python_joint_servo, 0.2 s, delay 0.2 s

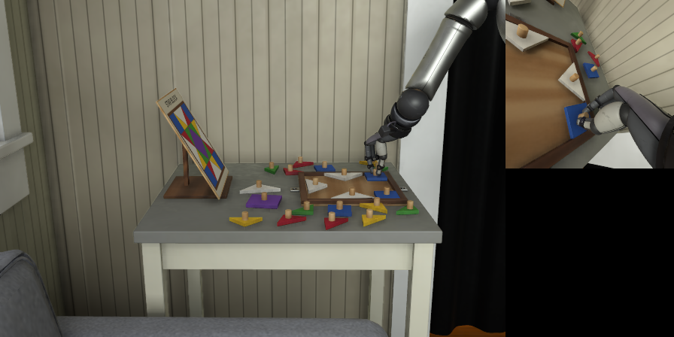R joints 156 16 0 130 -107 -34 131, 443 -248 29, 0 0 -100, 74 -67 0, 2, tips 13 29 105, 13 49 105, 6 37 53, -9 35 48. Torso joints 605. Base. Camera 363 1117 406, 27 -93 -27, -96 -27 -2
arm.servo_j([2.717, 0.284, -0.005, 2.269, -1.865, -0.596, 2.278])
arm.gripper.move(0.002)
arm.move_thumb(0.013, 0.029, 0.105)
arm.move_index(0.013, 0.049, 0.105)
arm.move_middle(0.006, 0.037, 0.053)
arm.move_ring(-0.009, 0.035, 0.048)
torso.move(0.605)
base.move(0.000, 0.000, 0.000)

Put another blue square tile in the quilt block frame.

arm.servo_j([2.737, 0.278, -0.008, 2.271, -1.834, -0.590, 2.248])
arm.gripper.move(0.007)
arm.move_thumb(0.013, 0.024, 0.105)
arm.move_index(0.013, 0.053, 0.106)
